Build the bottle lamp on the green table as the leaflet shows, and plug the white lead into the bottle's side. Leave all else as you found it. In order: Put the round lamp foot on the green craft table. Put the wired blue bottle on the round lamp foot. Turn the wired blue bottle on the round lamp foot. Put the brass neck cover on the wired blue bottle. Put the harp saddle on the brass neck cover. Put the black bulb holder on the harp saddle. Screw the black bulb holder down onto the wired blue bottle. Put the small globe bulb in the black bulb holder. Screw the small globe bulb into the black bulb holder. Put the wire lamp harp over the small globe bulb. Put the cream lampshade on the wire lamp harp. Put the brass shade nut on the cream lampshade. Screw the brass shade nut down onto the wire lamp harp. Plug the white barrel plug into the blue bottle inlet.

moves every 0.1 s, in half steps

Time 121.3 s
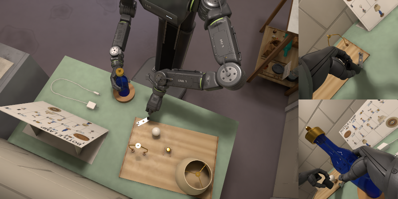C567 R475748375568503426426499432048t513507605i518567605m504568605r490570602l477576591e478736494 L511752346500600500542500591023t513480604i521444606m505444605r492465548l482465543e584672346

L448392585500502500500e449454487
L446392583i497512496r500499499e423438490
L446392583e407408493
L446392583e387376504
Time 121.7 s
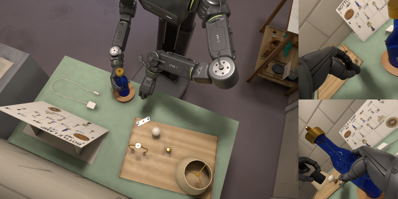C567 R475748375568503426426499432048t512507605i518567605m504568605r490570602l477577591e478736494 L502734359500600500543501590023t513480604i519444605m505445605r492464547l482465543e573662344

L448392583t502478493m501509497e386362519
L450392582e389352538
L450392582e397348559
L450392582e407344580
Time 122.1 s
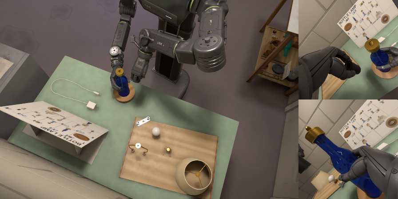C567 R475748375568503426426499432048t513507605i518567605m504568605r490570602l477577591e478736494 L493717372500600499543501590023t513480604i519444605m506444605r492464547l482465543e555639349

L448392583e422344598
L440398570500502498500e440368596
L425410544e456406581
L416436509e467448555
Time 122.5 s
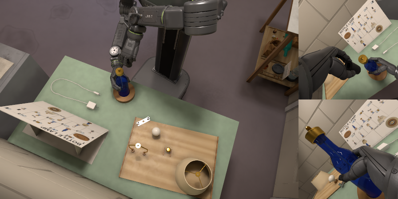C567 R475748375568503426426499432048t512507605i518567605m504568605r490570602l477577591e478736494 L483700382501600499543501590023t513480604i519444605m506444605r492464547l482465543e543617363

L418470476e470486526
L437502465e473510507
L463524474
Rt497530496r500493500 L484528489500500502500
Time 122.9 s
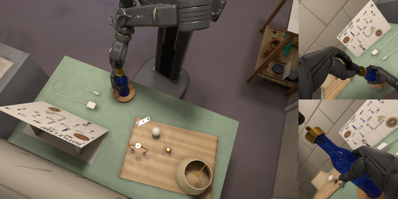C567 R475748375568503426426500432048t512507605i518567605m504568605r490570602l477576591e478736494 L473701378501600500543500590023t513480604i519444605m506444605r492464547l482465543e538616367

L496520499
hold
hold
hold
hold
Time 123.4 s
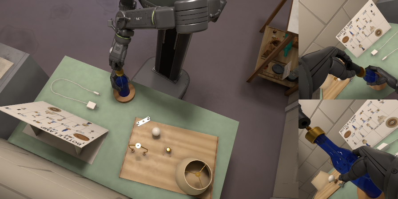C567 R475748375568503426426499432048t512507605i518568605m504568605r489570603l477576591e478736494 L472702378500600500543500590023t513480604i519444605m506444605r492464547l482465543e537618366

hold
hold
L502500500
hold
hold
L502500502
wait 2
L502500502
L502504502
L502508502
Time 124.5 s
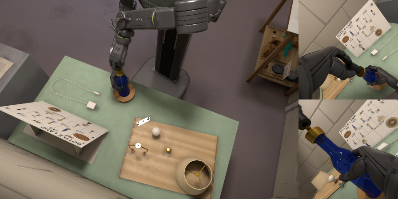C567 R475748375568503426426499432048t512507605i518568605m504568605r489570603l477576591e478736494 L473703377500600500543500590023t513480604i519444605m506444605r492464547l482465543e537618366

L502510502
L502512502498500498500
L502512502
L502512502
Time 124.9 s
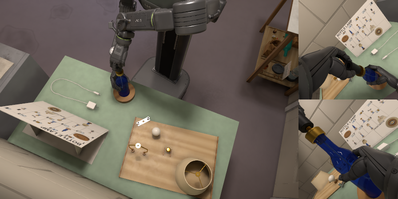C567 R475748375568503426426499432048t512507605i518568605m504568605r489570603l477576591e478736494 L473705377501600499543500590023t513480604i519444605m506444605r492464547l482465543e536619366

L500510502
L500510502
L500510502
L502508502
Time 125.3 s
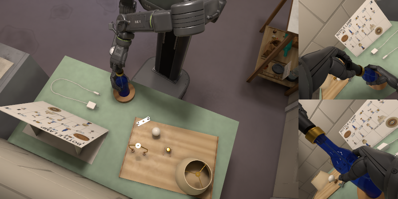C567 R475748375568503426426499432048t512507605i518568605m504568605r489570603l477576591e478736494 L473707377501600499543501590023t513480604i519444605m506444605r492464547l482465543e535620366

R500498502 L502498502
Li499511497m499509497
Rt498529496i500482497m500488497r501492499
hold
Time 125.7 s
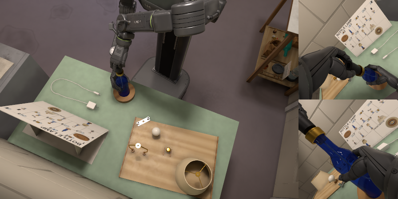C567 R475748375568503426426500432048t512507605i518567605m504568605r489570603l477576591e478736494 L473707377501600499543501590023t513480604i520444605m506444605r492464547l482465543e535620366

hold
hold
L502488502
L503476504
L510468508
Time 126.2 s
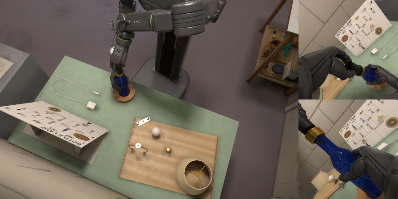C567 R475748375568503426426500432048t513507605i518567605m503567605r490569603l477576591e477736495 L473706377501600499543501590023t513480604i520443606m505444606r492464547l482465543e536619366

L522464518
R502504502 L547472534500500502500t502479494m499511495
L569494544e523480504
L573528519e521498490
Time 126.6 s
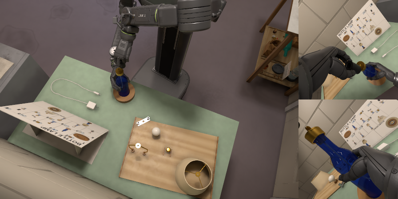C567 R475748375568503426426499432048t512507605i518567605m503567605r490569603l477576591e478736494 L479702382500600499543501590023t513479604i520443606m505444605r492464547l482465543e540616366

L564554484e522518474
L550570450e523538459
L542578431e526548455
L537578424e528552454
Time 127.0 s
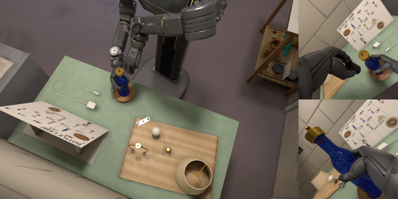C567 R475748375568503426426499432048t512507605i518567605m503567605r490569603l477576591e478736494 L488712376500600499543501590023t513479605i520443606m505445605r492464547l482465543e543620361

L535578423e531554456
Rt499530496 L533578425500500500500t502479493i499512496m500509497e542568450
L533578423e555584445
L531578423e569600443
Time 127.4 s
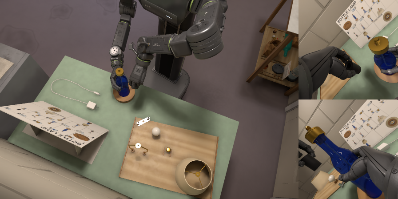C567 R475748375568503426426499432047t513507605i518567605m503567605r490569603l477576591e478736494 L493725363501600500544500590023t513479605i520443606m505444605r492464547l482465543e550631353

L532578421e578612449
L532580421e589620455
L532580421e592618467
Re500500500 L532578421e590618482
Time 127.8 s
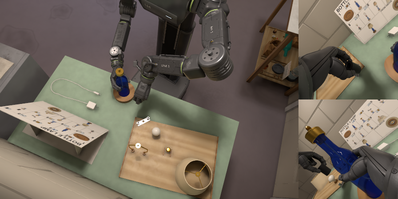C567 R475748375568504426426499432047t513507605i518567605m503567605r490569603l477576591e478736494 L498738350501600500544500590023t513479604i521443605m505444606r492464547l482465543e563650345

L532578421e582610493
L532578421500498502500e576604502
L530578419
L524574418
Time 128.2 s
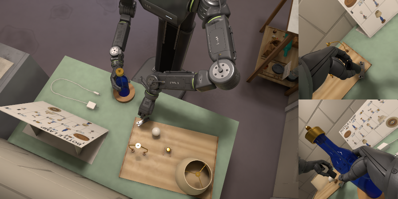C567 R475748375568504426426499432047t513507605i518567605m503567605r490569603l477576591e477736494 L503752337501600501543499590023t513479604i521443605m505444606r492464547l482465543e576667344

L511568417
L483550416
L455532421
L445522435e437516501
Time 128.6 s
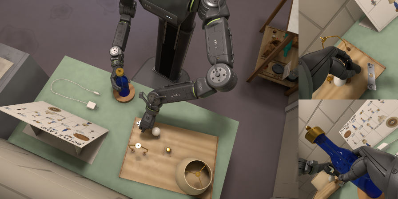C567 R475748375568504426426499432047t513507605i518567605m503567605r490569603l477576591e478736494 L503762323501600501543499590023t513479604i521443605m505444606r492464547l482465543e573673345

L449522454e444516504
L467524476e454518504
L482524489
L491526497
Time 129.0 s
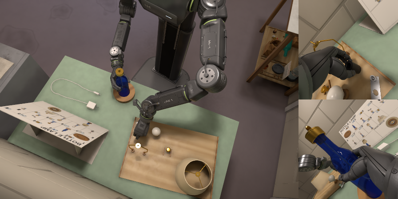C567 R475748375568503426426499432047t513507605i518567605m503567605r490569603l477576591e478736494 L497766316500600501543499590023t513479604i521443605m505444606r492464547l482465543e566675345

L496522501
L498516502
hold
hold
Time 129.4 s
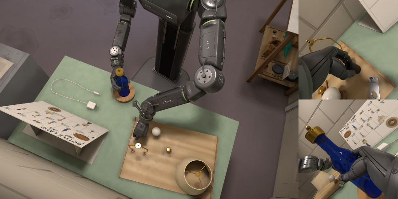C567 R475748375568503426426499432047t513507605i518567605m503567605r490569603l477576591e478736494 L496769316500600500543500590022t513479604i521443605m505444605r492464547l482465543e565677346

Lt502480494i497513496
hold
hold
L500498500
hold
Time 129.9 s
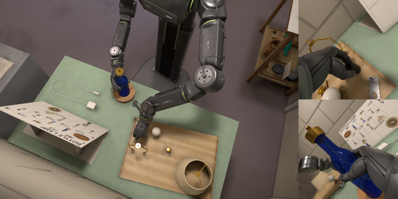C567 R475748375568503426426499432047t513507605i518567605m503567605r490569603l477576591e478736494 L496769316500600500543500590023t513479604i519443605m505444605r492464547l482465543e565677346

hold
L500500502
L500498502
hold
hold
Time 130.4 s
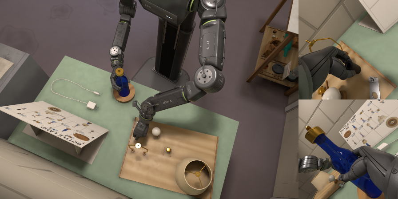C567 R475748375568503426426499432047t513507605i518567605m503567605r490569603l477576591e478736494 L496768316500600500543500590023t513479604i519443605m505445605r492464547l482465543e565677346

hold
hold
Rt500529496m500489498r500493499l501498501 L500498502
hold
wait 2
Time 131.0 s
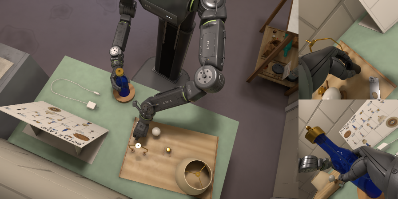C567 R475748375568503426426499432047t513508605i518567605m503567606r489569603l477576591e478736494 L496768316500600500543500590023t513479604i519443605m505445605r492464547l482465543e565677346

Lt500487497i500508498m500506498
Lt500498500i500501500m500501500
Lt500501500i500499500m500499500
Lt500501500i499498500m500498500
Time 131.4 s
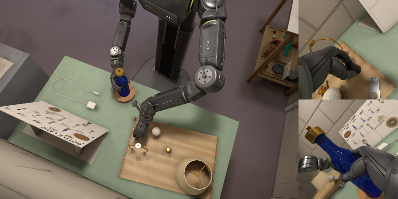C567 R475748375568503426426499432047t513508605i518567605m503567606r489569603l477576591e478736494 L496768316500600500543500590026t513481605i519442606m505443606r492464547l482465543e565677346

Lt500501500i499498500m500498500
Lt500502500i500498500m500497500
Lt500507500i500493500m500492500r500500501l500500501
Lt500509500i501491500m500490500r500501503l501502503
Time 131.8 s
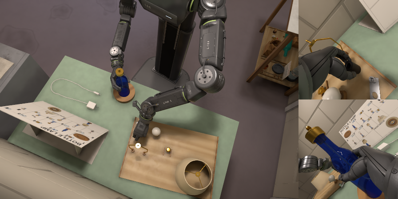C567 R475748375568503426426499432047t513508605i518567605m503567606r489569603l477576591e478736494 L496768316500600500543500590035t513485605i519437606m505438606r492464547l482465543e565677346

Lt500507500r500503504l500502504
Lt500503500r500501505l500501502
Ll500500501
Lm501499500r500500502l500500501
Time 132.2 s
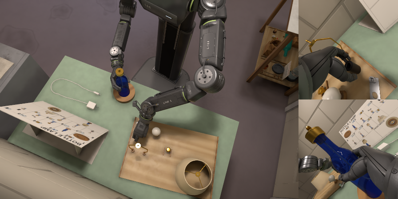C567 R475748375568503426426499432047t513508605i518567605m503567606r489569603l477576591e478736494 L496768316500600500543500590046t513490605i520432606m505432606r492466553l482467546e565677346

L500492502r500500502
L501474504l500500501
L506458511500496500500t500495500i500504500m500505500r500500502l501500503
L520456529500488500500i500505500
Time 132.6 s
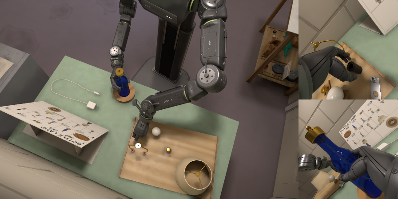C567 R475748375568503426426499432047t513508605i518567605m503567606r489569603l477576591e478736494 L496764317500600500542500591042t513488605i520433606m505433606r492466555l482467549e566675345

Rt498529496r500492499l500498501 L537466548500476500500m500506500
L553482568500466500500t500496500i500506500m500506500l500500501e536498499
L563496578500458500500t500496500e529504501
L564502582500458500500t500499499i500501499m500502499
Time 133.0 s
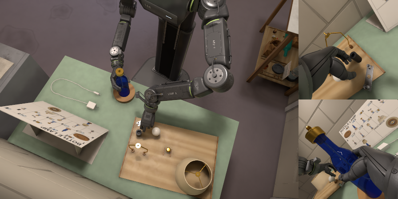C567 R475748375568503426426499432047t513507605i518567605m503567606r489569603l477576591e478736494 L505761327499600500524500597031t513483605i520440606m505440606r492466555l482467550e572674345

L558504575500460500500t500492498i500504499m500504498r500500499l500500499
L545504559500470500500t500498500i500501500m500500499r500500501l500501500
L532504541502478498500m500499500l500501500
L519502525r500500501l500500501
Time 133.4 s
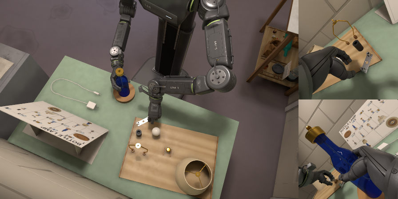C567 R475748375568503426426499432047t513507605i518567605m503567606r489569603l477576591e478736494 L512762336499600500507500600027t513481604i520441605m505441605r492466556l482468550e576676346

Ll500499500
L503500506500498500500
hold
hold
L489518504500498500500
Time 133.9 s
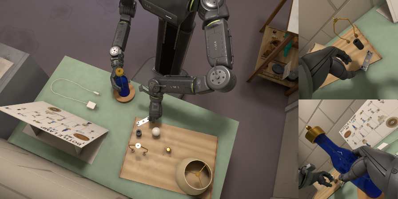C567 R475748375568503426426499432047t513507605i518567605m503567606r489569603l477576591e478736494 L513762337500600500505500600028t513481605i520441605m505440605r492466556l482467550e576677346

L479538506500496500500
L473552507500496500500e452532507
L472556505500496500500
L481550506
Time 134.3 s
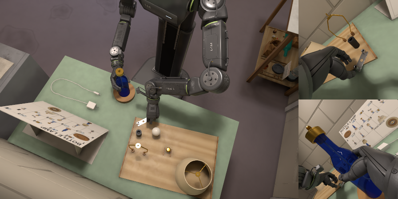C567 R475748375568503426426499432047t513507605i518567605m503567606r489569603l477576591e478736494 L509770338500600501503499600028t513481605i520441605m505440605r492466556l482467550e570682347

L491540504
Rt497529496m501489497l501498500 L496524503
L500512502
hold
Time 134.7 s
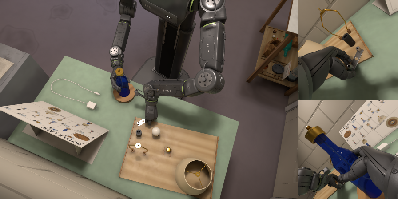C567 R475748375568503426426499432047t513507605i518567605m504567606r489569603l477576591e478736494 L508775338500600501503499600028t513481605i520441605m505440605r492466556l482467550e567685348

Lt500497500i500503500m500502501
Lt500495500i500505500m500504501
Lt500495500i500505500m500505500
Lt500495500i500505500m500506500
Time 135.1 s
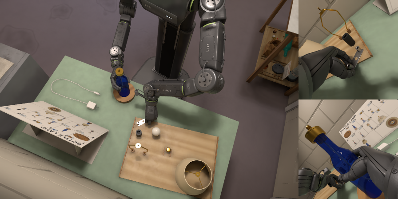C567 R475748375568503426426499432047t513507605i518567605m504567606r489569603l477576591e478736494 L508775338500600501503499600020t513477605i520445605m505443606r492466556l482467550e567685348

Lt500496500i500505500m500506500
Lt500496500i500505500m500505500
Lt499495500i500506500m500506500
Lt499495500i500506500m500506500
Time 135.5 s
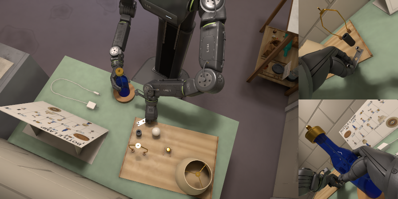C567 R475748375568503426426499432047t513507605i518567605m504567606r489569603l477576591e478736494 L508775338500600501503499600010t513473605i520450606m505450606r492466556l482467550e567685348

Lt499500500i500503500m500506500
Lt501495498i499502498m500502498r500500499
Lt501489496i499503498m500503497r500500498l500500498
Lm500501498r500500497
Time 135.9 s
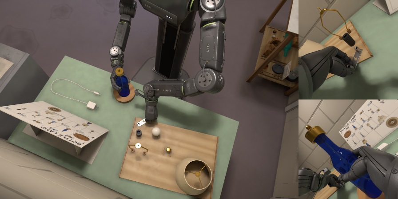C567 R475748375568503426426499432047t513507605i518567605m504567606r489569603l477576591e478736494 L508775338500600501503499600007t513472605i520452605m506452605r492466555l482467550e567685348

Lt501493498l501500498
Lr500500498l501500498
Lm499503499r500500498
Lr500500498l500500498
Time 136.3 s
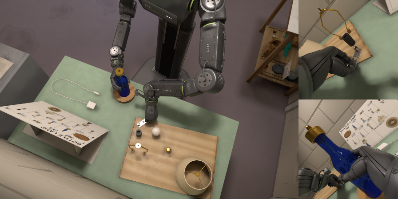C567 R475748375568503426426499432047t513507605i518567605m504567606r489569603l477576591e478736494 L508775338500600501503499600007t513471604i520452605m505451605r492466552l483467547e567685348

hold
Lr500499498l500500498
Lt500493498m500503498
L500488500i499504499l500499499
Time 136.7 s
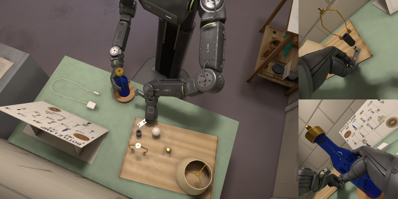C567 R475748375568503426426499432047t513507605i518567605m504567606r489569603l477576591e478736494 L508775338500600501503499600007t513471604i520452605m505451605r492466550l482467545e567685348

L502470500r499499499l500499499
L509442492500504500500r499499499
L519414480500514500500r500499499l500499499e548436483
L526390473498522500500r500499499
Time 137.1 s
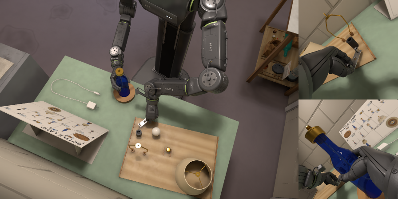C567 R475748375568503426426499432047t513507605i518567605m504567606r489569603l477576591e478736494 L509770337500600501504499600006t513471604i520452606m505452605r491465549l482466544e571680346

L527374471498524500500t500492498i499505498m500504499r500499498
L522366478500528500500l500500499e581414497
L512362488500532502500e578416504
L504360497500534502500e569418512
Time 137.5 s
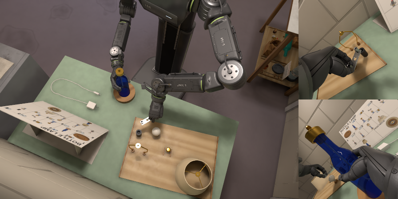C567 R475748375568503426426499432047t513507605i518567605m504567606r489569603l477576591e478736494 L513746332499600500521500598006t513471604i520452605m505452605r492464547l482465543e584666345

L497358505500534502500e564426515
L492358512498534500500e554434517
L487360519498534500500e540438517
Rt496529496i499483497m500489498r501492499 L476368533500534500500e525442514
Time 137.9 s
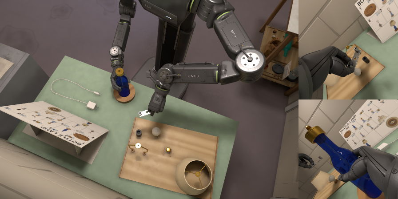C567 R475748375568503426426499432047t513507605i518567605m504567606r489569603l477576591e477736494 L512723333498600500540501592006t513471604i520452605m505452605r492464547l482465543e594654348

L461380552500536502500e506444509
L444404573500538502500e476454500
L429430592500540502500e452460492
L419456604500538500500e426466487
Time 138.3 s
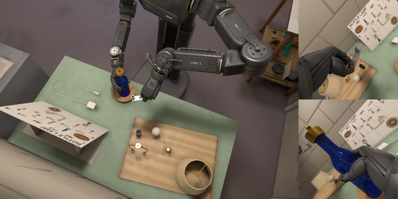C567 R475748375568503426426499432047t513507605i518567605m504567606r490569603l477576591e478736494 L504706343497600500558501581006t513471604i520452605m505452605r492464547l482465543e592646349

L415478611500536502500e408472486
L413490613500532502500
L413496613502532502500
L420502606502528502500
